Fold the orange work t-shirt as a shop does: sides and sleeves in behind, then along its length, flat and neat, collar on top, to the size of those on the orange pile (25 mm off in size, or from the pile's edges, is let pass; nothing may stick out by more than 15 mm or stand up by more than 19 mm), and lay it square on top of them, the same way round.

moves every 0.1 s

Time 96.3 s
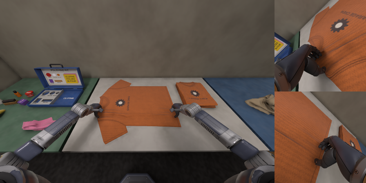C542 R574658359500600503500497600042t515519624i521576625m504576625r487574622l473576609e612600262 L421658358500600502500502400042t515480624i521423625m504423625r488426622l472424609e385601261 E500542

R500503499t503533491i500484497m501492498 L500504499t502477495i500513499m500506499
Rt503529490i500485496m500491498r500497500l500497500 Lt503472491i500515497m500508498
Rt501513496i500491498m500493499r500495500l500495500 Lt502480493i500512497m500507499r500503500l500503500
R500502498t499497503i500498500m500496500r500494500l500494500 Lt500495499i500506499r500505500l500505500
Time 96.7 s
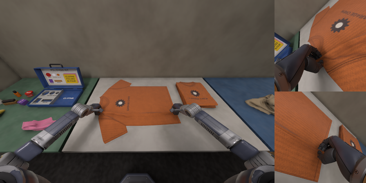C542 R574658359500600503499497600002t517548617i521563623m504567623r487570622l473572609e612601261 L421658358500600503500503400005t517454618i521436623m504432623r488429622l472427609e385601260 E500542

Rt499492505i500500501m500499501r500495500l500495500 Lt499505503i500502500m500502501r500505500l500505500
Rt499491504r500495500l500495500 L500503498t499507504i500501501m500501501r500504500l500504500
R500503499t499492503m500500501r500496500 Lt499507503i500500501r500503500l500503500
Rt499494502i500501501l500497500 L500504499t499506502i500499501m500500501r500503500l500503500
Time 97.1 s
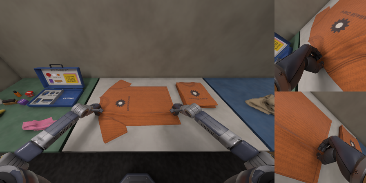C542 R574658359500600503499497600010t516540622i521563624m504565624r487563622l473565609e612601261 L421658358500600503500503400011t516461622i521436624m504434624r488435622l472433609e386601260 E500542

Rt499494502m500500501 Lt499505502
Ri500502501 L500504498r500502500
Rt499493502i500503501m500502501r500502500l500502500 Lt500506502i500497501m500499501r500499500l500499500
Rt499489502i500505501m500504501r500506500l500506500 Lt499510502i500495501m500497501r500495500l500495500
R500503499t499486502i500506501m500505501r500508500l500509500 Lt499513502i500494501m500496501r500492500l500492500
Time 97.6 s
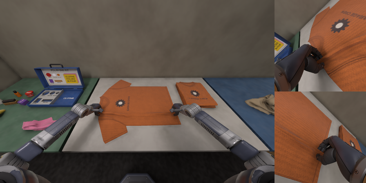C542 R574658359500600503499497600017t516534623i521566625m504567625r487566622l472568609e612601262 L421658358500600503500503400017t515466623i521434625m504433625r488434622l472432609e386601260 E500542

Rt499486502i500506501 L500504498t499513502
Rt499488501i500505500m500503500 Lt500513501i500495500m500496500
R500503498t500489501m500503500 L500504499t500512501i500496501
Rt500489501r500501500 Lt500511501m500498501
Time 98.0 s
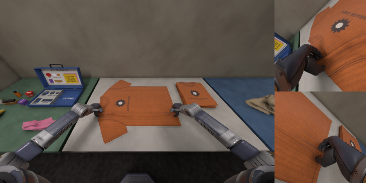C542 R574658359500600503500497600031t515525623i521571625m504571625r487570622l472573609e612601262 L421658358500600503500503400031t515475624i521429625m504429625r488429622l472427609e386601260 E500542

Rt500494501r500498500l500498500 L500503498t500504501i500501501m500501501r500502500l500502500
R500503499t501509499i500495499m500497500r500495500l500495500 Lt501491499i500504499m500502500r500504500l500504500
Rt502525493i500487497m500493498 Lt502477494i500511497m500505498r500504500
R500502499t504538485i499480494m500489497 Lt503470490i500515495m500508497r500504500l501504500
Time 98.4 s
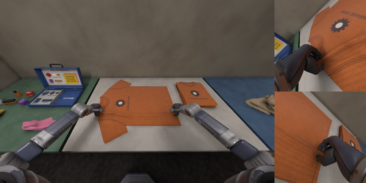C542 R574658359500600502500498600020t516532622i521566624m504569625r487566622l472569609e612601262 L421658358500600502500502400021t515468623i521434625m504431625r488433622l472430609e386601260 E500542

Rt504533485i499482494m500490497r500498500l500498500 Lt502477491i500512496m500507498r500503500
R500501499t502516493i500488497m500493499r500497500l500496500 L500502499t501489496i500508498m500505499r500503500l500504500
Rt501508498i500490498m500496500r500496500l500495500 L500502498t500496499i500505499m500502500r500502500
R500502499t500501501i500493499m500498501r500496500l500495500 L500503498t500500501i500503500m500501501r500503500l500503500
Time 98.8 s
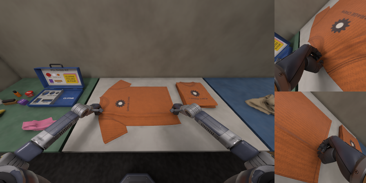C542 R574658359500600503500497600000t517547619i521561624m504561623r487562622l472564609e612601261 L421658358500600503500503400004t517456619i521438623m504436623r488436622l472435609e386601260 E500542

Rt499498502i500495499r500495500l500496500 Lt499503502i500501500l500502500
R500503499t499496503i500496500r500496500l500496500 L500504499t499505503i500500501m500500501r500503500l500502500
Rt499495502i500497500 Lt499505502
Rt499494502i500499500m500502501r500501500l500501500 Lt500505502i500499501r499500500l501500500
